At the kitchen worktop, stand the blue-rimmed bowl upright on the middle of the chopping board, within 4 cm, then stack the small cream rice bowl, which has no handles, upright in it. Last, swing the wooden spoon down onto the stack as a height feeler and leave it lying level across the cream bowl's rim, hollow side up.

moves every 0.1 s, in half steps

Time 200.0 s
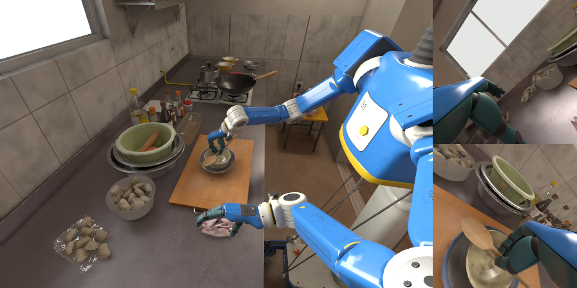C537 R500659441510599497414510550006t515534624i521555625m504555625e590622471 L499641334441581500581559501096t515513623i522394624m504394625e563572266

R502502501
R502506501
R504508502
R504508502
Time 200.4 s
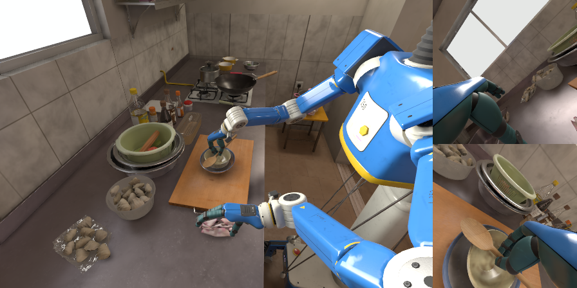C537 R500660441510599497414510550006t515534624i521555625m504555625e589622471 L499641334441581500581559501096t515513623i522394624m504394625e563572266

R504496502
hold
hold
R501498503
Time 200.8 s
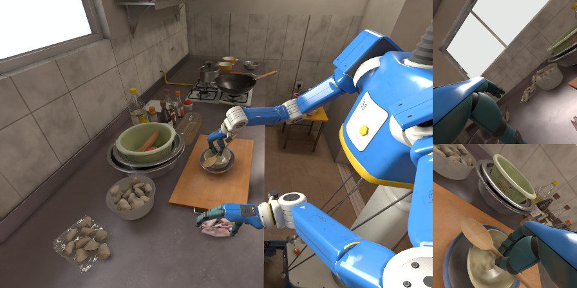C537 R500660441511599497414511550006t515534624i521555625m504555626e590622471 L499642334441581500581559501096t515513623i522394624m504394625e563572266

hold
hold
Rt501510497i500494498m500496498
Rt500502500i500499500m500499500
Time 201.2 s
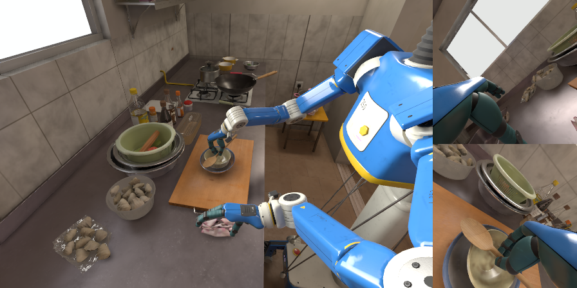C537 R500660441511599497414510550006t515534624i521555625m504555626e589622471 L499641334441581500581559501096t515513623i522394624m504394625e563572266

Rt500498500i500502500m500502500
Rt500497500i500504500m500504500
Rt500494500i500508500m500509500
Rt500489500i500512500m500513500
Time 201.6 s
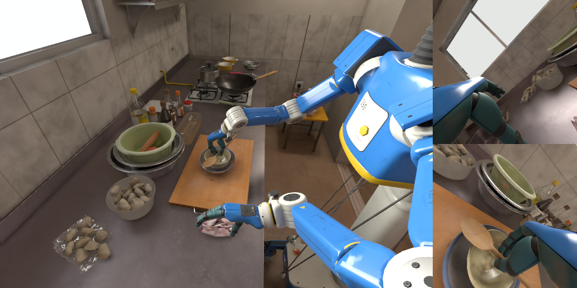C537 R500660441511599497414510550018t515529624i521561625m504562626e589622471 L499641334441581500581559501096t515513623i522394624m504394625e563572266

Rt500493500
Rt500497500m500505500
hold
hold
R504492502
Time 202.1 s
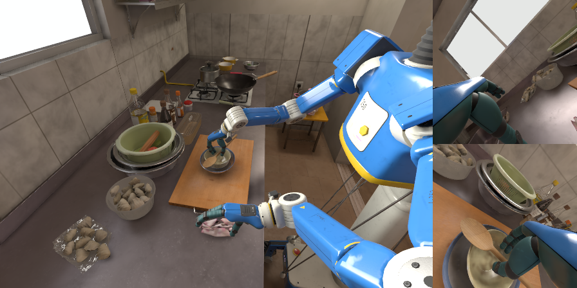C537 R500659441511599497414510550030t515524624i521569625m504569626e589622471 L499641334441581500581559501096t515513623i522394624m504394625e563572266

R504474502
R504452506t500492500i500508500m500508499
R512434518501496503500t500480500i500520500m500519500
R526430537500492504500t500470500i500530500m500525501
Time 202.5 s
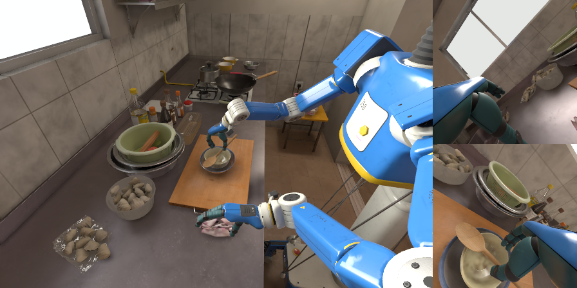C537 R502650443509600498413509549056t515512625i521583626m504582626e589620473 L499642334441581500581559501096t515513623i522394624m504394625e563572266

R544440561501490507500t500467496i500533495m500533497
R557452584501488507500t501470492i500536486m500538487
R565460596501486507500t501471484i500529483m500533483
R565464596501484507500t498479486i500519487
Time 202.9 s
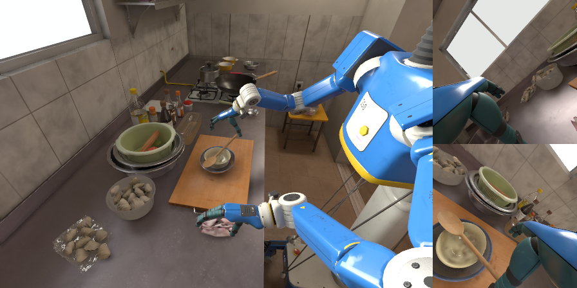C537 R512641459504600500409504541096t516472615i521624612m504625613e600619486 L499641334441581500581559501096t515513623i522394624m504394625e563572266

R565466594501484507500t499487489i500509493m500510493e589476573
R564466593501484507500t500494494
R564466593503486510500
R563466588503486510500m500500499
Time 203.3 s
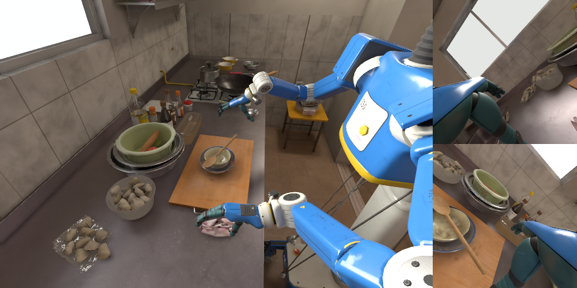C537 R524635478498600501405498531096t515464607i521630608m504631609e619614499 L499641334441581500581559501096t515513623i522394624m504394625e563572266

R560468585501486507500
R553470576501486507500
R546476566501488507500
R539478557502490505500
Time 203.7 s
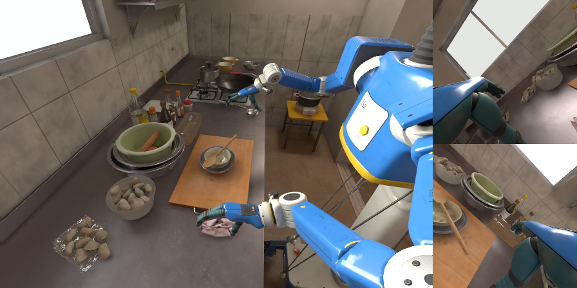C537 R534629492493600502403493522096t515464606i521630608m504630608e637607506 L499641334441581500581559501096t515513623i522394624m504394625e563572266

R533482546501494503500
R525486534501496503500
R514492519
hold
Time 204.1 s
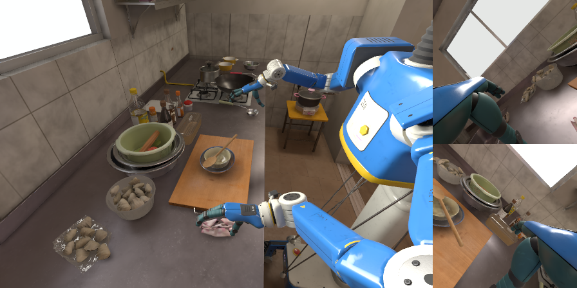C537 R538627498491600502402491519096t515464606i521630608m504630608e645604507 L499641334441581500581559501096t515513623i522394624m504394625e563572266

hold
hold
hold
hold
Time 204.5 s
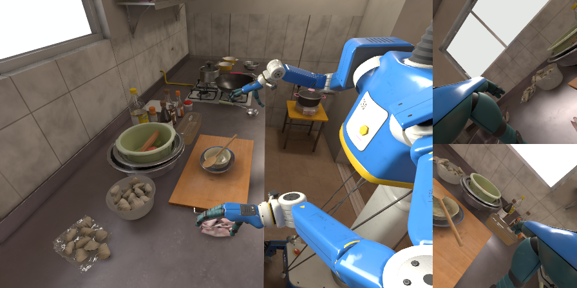C537 R538628498491600502402491519096t515464606i521630608m504630608e645604507 L499641334441581500581559501096t515513623i522394624m504394625e563572266

hold
hold
hold
hold
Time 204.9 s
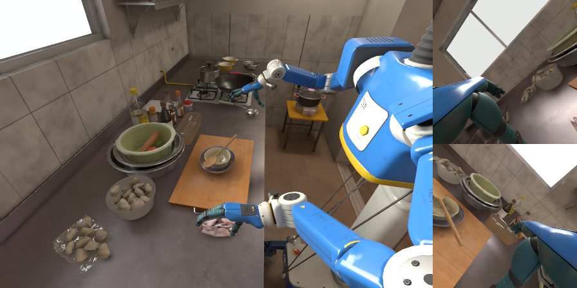C537 R538628498491600502402491519096t515464606i521630608m504630608e645604507 L499641334441581500581559501096t515513623i522394624m504394625e563572266

hold
hold
hold
hold
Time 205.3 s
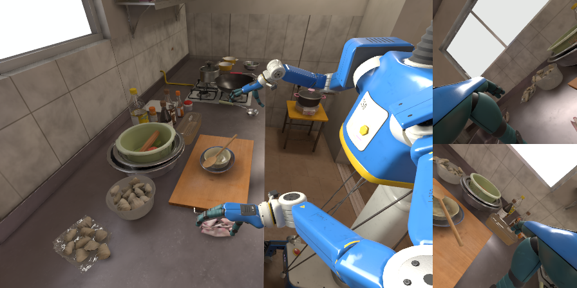C537 R538628498491600502402491519096t515464606i521630608m504630608e645604507 L499641334441581500581559501096t515513623i522394624m504394625e563572266

done
